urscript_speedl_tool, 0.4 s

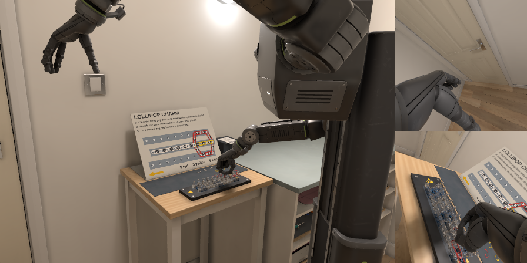R 118 421 1026, 0 100 0, -91 0 42, 0, tips 14 36 92, 16 43 93, 5 38 53, -9 36 47, -18 35 43. L -281 5 635, 0 100 0, 100 0 -8, 81, tips 13 10 103, 18 -89 104, 3 -89 105, -11 -90 102, -24 -88 86. Base. Camera 466, 0 23 97, 100 -1 0

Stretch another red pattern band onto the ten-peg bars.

speedl(in_tool([-0.020, -0.007, 0.004, 0.00, 0.00, 0.00]), a=5) # right
rq_move(255) # right
set_thumb([0.000, 0.000, 0.000]) # right
set_index([0.000, 0.000, 0.000]) # right
set_middle([0.000, 0.000, 0.000]) # right
set_ring([0.000, 0.000, 0.000]) # right
set_little([0.000, 0.000, 0.000]) # right
speedl(in_tool([0.000, 0.000, 0.000, 0.00, 0.00, 0.00]), a=5) # left
rq_move(0) # left
set_thumb([0.000, 0.000, 0.000]) # left
set_index([0.000, 0.000, 0.000]) # left
set_middle([0.000, 0.000, 0.000]) # left
set_ring([0.000, 0.000, 0.000]) # left
set_little([0.000, 0.000, 0.000]) # left
set_base([0.000, 0.000, 0.000])
